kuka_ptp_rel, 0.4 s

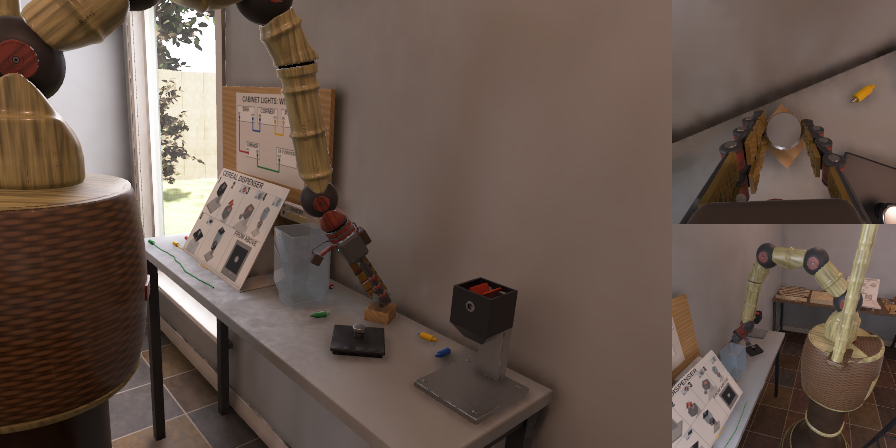R joints -14 48 31 88 21 -22 -9, 706 130 67, 56 0 -83, 1 -100 0, 40. Torso joints 410. Camera 282 -881 511, 28 93 -25, 96 -28 5

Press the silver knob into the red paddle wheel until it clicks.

PTP_REL {A1 0.47, A2 -7.47, A3 0.12, A4 5.09, A5 0.97, A6 1.19, A7 1.95}
GRIP(30.4)
